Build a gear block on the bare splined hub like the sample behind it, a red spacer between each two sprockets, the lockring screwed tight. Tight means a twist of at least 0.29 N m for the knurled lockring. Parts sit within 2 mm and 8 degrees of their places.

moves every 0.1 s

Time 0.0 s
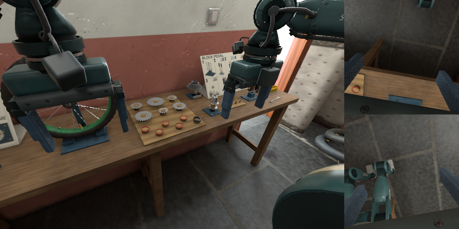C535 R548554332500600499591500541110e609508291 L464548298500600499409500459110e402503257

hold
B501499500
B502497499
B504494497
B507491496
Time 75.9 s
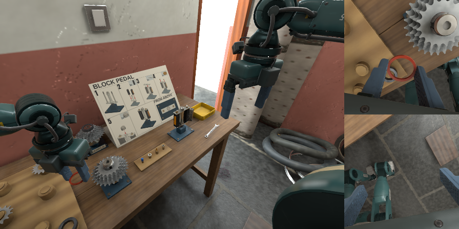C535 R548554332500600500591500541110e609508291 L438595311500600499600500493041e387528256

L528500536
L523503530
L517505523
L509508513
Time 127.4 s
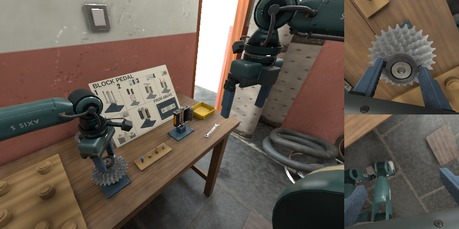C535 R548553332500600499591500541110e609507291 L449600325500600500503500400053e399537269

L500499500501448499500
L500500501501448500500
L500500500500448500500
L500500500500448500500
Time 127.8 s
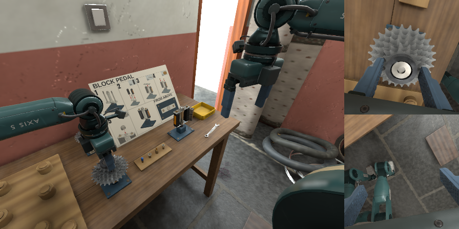C535 R548553332500600499591500541110e609507291 L450600325500600500573500432053e399536269

L500500500500448500500
L501500500500447499500
L500500500501447499500
L499500500501448500500
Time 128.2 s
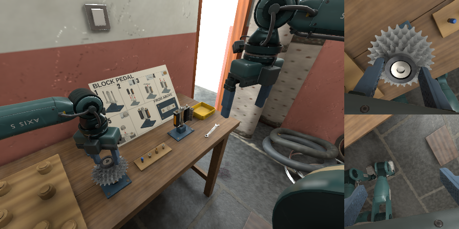C535 R548553332500600499591500541110e609507291 L450600326500600500600500505053e399536269

L500500500500448500500
L501500500500447500500
L500500500500447500500e501494500
L500500500500447499500
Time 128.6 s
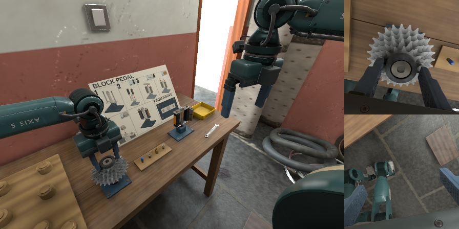C535 R548553332500600499591500541110e609507291 L450600325500600500567500574053e400535270

L500499500500447499500
L500500500500448500500
L500500500500448500500
L500500500500461500500
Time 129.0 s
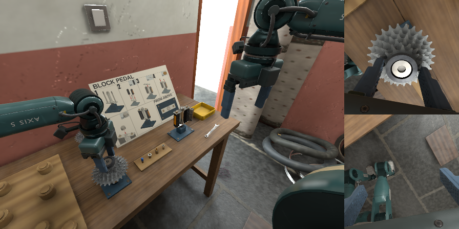C535 R548553332500600499591500541110e609508291 L450600325500600500494500600053e400533270

L499500500500482500500
L500500500
L500500500500500500460
L500500500500501500460
L500500500500500500460
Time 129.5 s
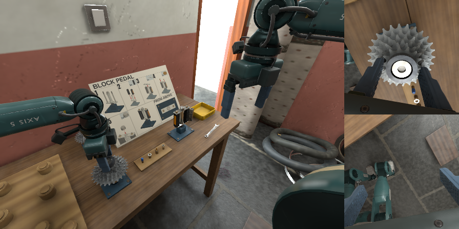C535 R548553332500600499591500541110e609508291 L450600326500600500479500598053e400533270

L500500500500500500500
hold
L500500500500500500460
L500500500500500500460
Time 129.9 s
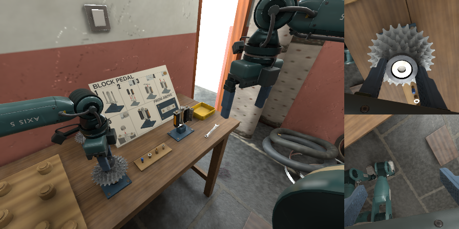C535 R548553332500600499591500541110e609508291 L450600326500600500478500598044e400533270

L500500500500500500490
L500500500500500500490
L500500500500514500490
L500500500500535500500
L500500500500548500500
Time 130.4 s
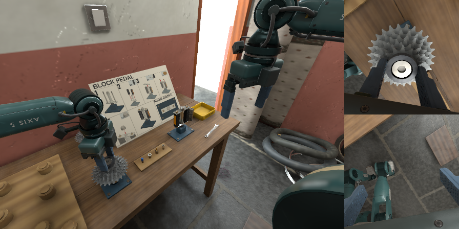C535 R548553332500600499591500541110e609508291 L450600325500600500513500599044e400534270

L500500500500552500500
L500500500500552501500
L500500500500552501500
L500500500499553501500
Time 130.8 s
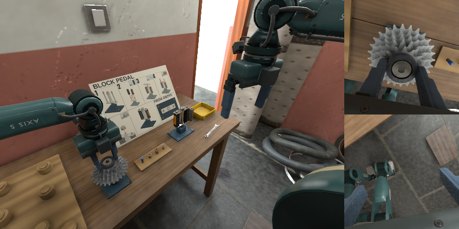C535 R548553332500600499591500541110e609508291 L450600325500600500579500561044e399535269

L500500500499553501500e501500501
L500500500499553501500
L500500500500552501500
L500500501500553501500
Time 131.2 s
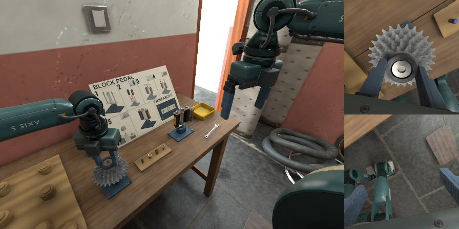C535 R548554332500600499591500541110e609508291 L449601325500600500600500496044e399537269

L501500501500553501500
L501501501500553501500
L501501501500552500500
L501501500500552500500
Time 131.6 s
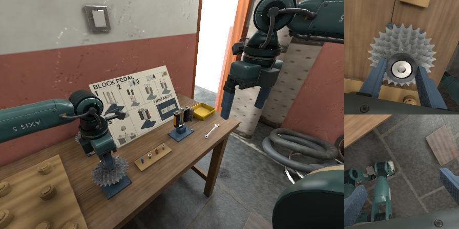C535 R548554332500600499591500541110e609508291 L449601326500600500560500420044e399538270

L501501500500553500500
L501501500500553500500
L501501500500552500500
L501501500500553500500
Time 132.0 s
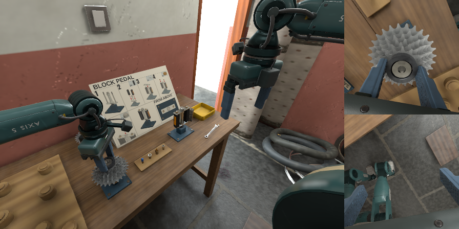C535 R548554332500600499591500541110e609508291 L449601326500600500484500401044e399539269

L501501500500553500500
L501501500499552500500
L501501500499553501500e501497500
L501501499499553501500
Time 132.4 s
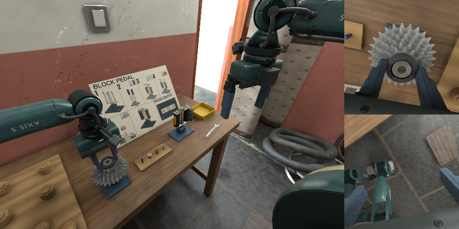C535 R548553332500600499591500541110e609507291 L449600326500600501419501442044e399539269

L501501499499553501500
L501501499499553501500
L501501499499553501500
L501501499499539501500
